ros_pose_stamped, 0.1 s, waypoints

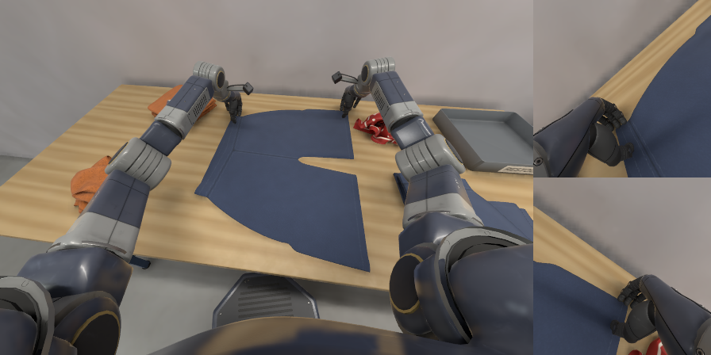R 731 -398 836, 0 0 -100, 96 -28 0, 35, tips 15 22 124, 21 72 125, 4 72 125, -12 73 122, -28 75 109. L 740 52 836, 0 0 -100, -96 29 0, 35, tips 15 -21 124, 21 -71 125, 4 -72 125, -12 -73 122, -28 -75 109. Base. Head -6 54. Camera 106 -8 1283, 58 -6 -81, -10 -99 0
right_pose: {position: {x: 0.7308, y: -0.3977, z: 0.8358}, orientation: {x: -0.801, y: -0.598, z: -0.001, w: 0.001}}
right_gripper: {position: 0.0352}
right_thumb: {thumb_x: 0.0147, thumb_y: 0.0219, thumb_z: 0.1242}
right_index: {index_x: 0.0210, index_y: 0.0721, index_z: 0.1253}
right_middle: {middle_x: 0.0041, middle_y: 0.0722, middle_z: 0.1246}
right_ring: {ring_x: -0.0124, ring_y: 0.0727, ring_z: 0.1217}
right_little: {little_x: -0.0276, little_y: 0.0747, little_z: 0.1094}
left_pose: {position: {x: 0.7400, y: 0.0519, z: 0.8358}, orientation: {x: -0.598, y: 0.802, z: 0.002, w: 0.001}}
left_gripper: {position: 0.0351}
left_thumb: {thumb_x: 0.0151, thumb_y: -0.0214, thumb_z: 0.1239}
left_index: {index_x: 0.0209, index_y: -0.0713, index_z: 0.1250}
left_middle: {middle_x: 0.0042, middle_y: -0.0718, middle_z: 0.1249}
left_ring: {ring_x: -0.0124, ring_y: -0.0728, ring_z: 0.1217}
left_little: {little_x: -0.0276, little_y: -0.0747, little_z: 0.1094}
base: {forward: 0.0000, left: 0.0000, turn_left: 0.000}
head: {pan: -0.101, tilt: 0.949}

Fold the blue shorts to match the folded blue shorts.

right_pose: {position: {x: 0.7309, y: -0.3976, z: 0.8331}, orientation: {x: -0.800, y: -0.600, z: 0.000, w: 0.001}}
right_gripper: {position: 0.0273}
right_thumb: {thumb_x: 0.0147, thumb_y: 0.0259, thumb_z: 0.1242}
right_index: {index_x: 0.0210, index_y: 0.0671, index_z: 0.1253}
right_middle: {middle_x: 0.0041, middle_y: 0.0681, middle_z: 0.1256}
right_ring: {ring_x: -0.0124, ring_y: 0.0676, ring_z: 0.1217}
right_little: {little_x: -0.0276, little_y: 0.0707, little_z: 0.1094}
left_pose: {position: {x: 0.7396, y: 0.0520, z: 0.8334}, orientation: {x: -0.601, y: 0.799, z: 0.000, w: 0.002}}
left_gripper: {position: 0.0278}
left_thumb: {thumb_x: 0.0151, thumb_y: -0.0255, thumb_z: 0.1239}
left_index: {index_x: 0.0209, index_y: -0.0673, index_z: 0.1250}
left_middle: {middle_x: 0.0042, middle_y: -0.0678, middle_z: 0.1249}
left_ring: {ring_x: -0.0124, ring_y: -0.0678, ring_z: 0.1217}
left_little: {little_x: -0.0276, little_y: -0.0707, little_z: 0.1094}
base: {forward: 0.0005, left: 0.0005, turn_left: 0.000}
head: {pan: -0.094, tilt: 0.965}
